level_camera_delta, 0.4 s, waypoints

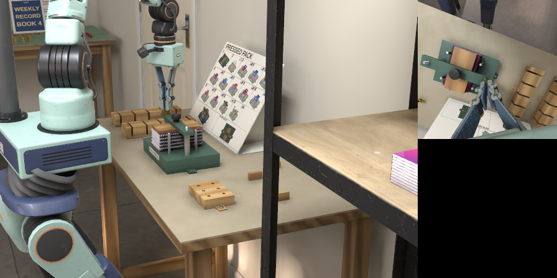R -128 515 1876, 1 100 0, -84 1 54, 3. Camera 662, 0 32 95, 100 0 0

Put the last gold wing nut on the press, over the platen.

R502497499500502500523
